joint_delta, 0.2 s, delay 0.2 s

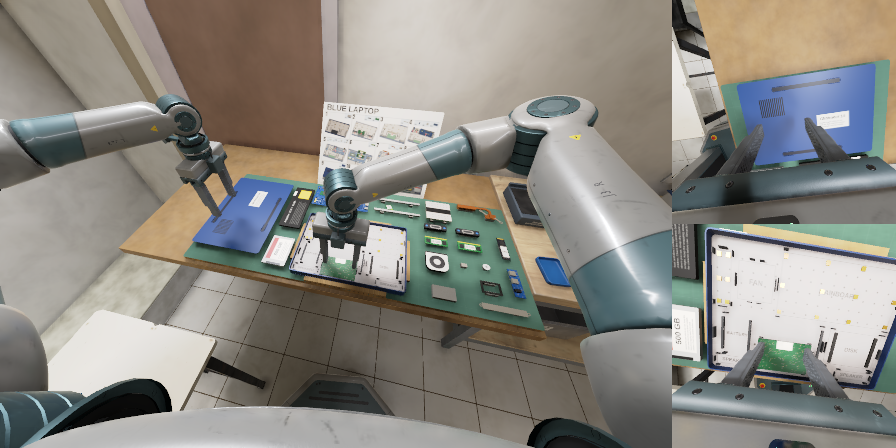R joints 95 12 -110 113 -93 71 -71, 471 21 42, 0 0 -100, -14 -99 0, 72. L joints 95 58 -98 100 -88 86 -56, 602 384 120, 0 0 -100, 99 -14 0, 76. Torso joints 722. Base. Camera 134 8 594, 65 5 -76, 8 -100 0

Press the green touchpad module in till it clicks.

R488494493516480497527500 L500499500499500500500500 B500500500
